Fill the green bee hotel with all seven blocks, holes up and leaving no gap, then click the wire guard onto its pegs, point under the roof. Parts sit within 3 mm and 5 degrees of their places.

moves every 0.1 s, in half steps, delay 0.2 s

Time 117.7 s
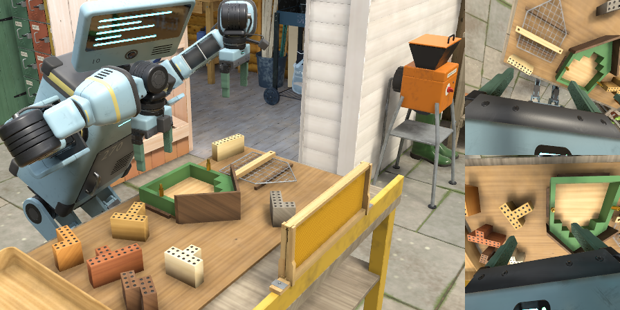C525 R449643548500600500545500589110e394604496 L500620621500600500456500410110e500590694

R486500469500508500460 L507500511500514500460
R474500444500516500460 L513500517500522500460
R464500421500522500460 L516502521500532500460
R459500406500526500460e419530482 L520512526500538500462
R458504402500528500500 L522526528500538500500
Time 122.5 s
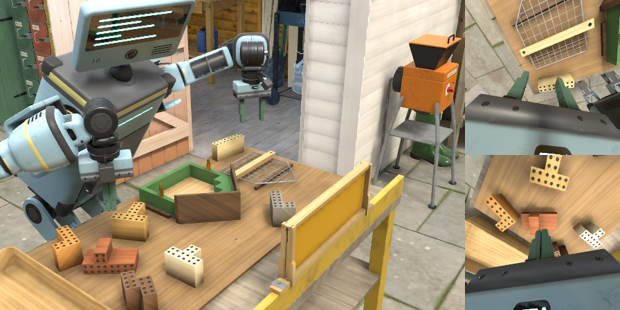C525 R429651503500600499597500524008e358623490 L513651638500600500404500471053e506613713

hold
hold
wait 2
R500494500
R500486500
R500480500
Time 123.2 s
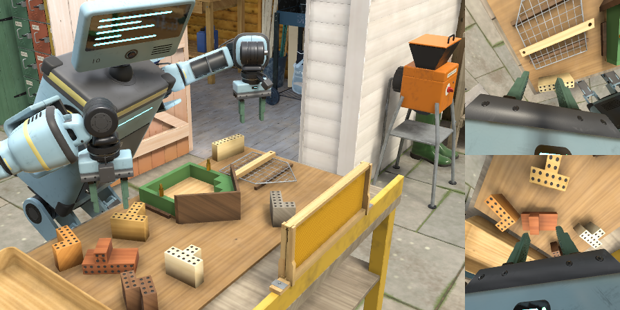C525 R429651503500600499597501525053e359623490 L513651638500600500404500471053e506613713

R500478500
R500484500
hold
R500498500
hold
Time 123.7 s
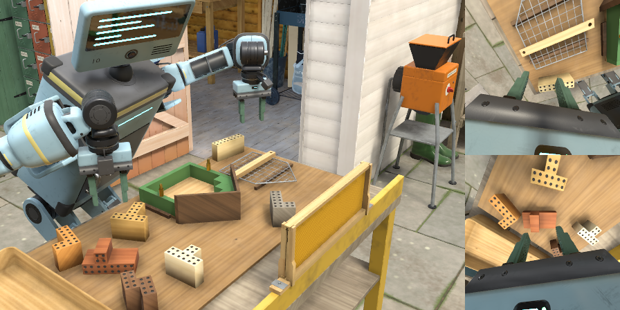C525 R429646503500600499597500525053e360622490 L513651639500600500404500471053e506613713

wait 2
R498500498506502500500
R496500494512504499500
R495500490522506500500
R491500485532508503500
R489500483536510503500
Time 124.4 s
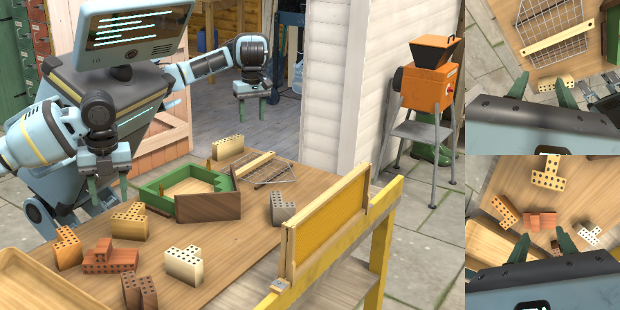C525 R429646502500600506597499523053e358623490 L513651639500600500404500471053e506613713

R489500483538510503500
R491510483538510505500
R491524481538510505500
R491546481536510505500
R489562481536510505500
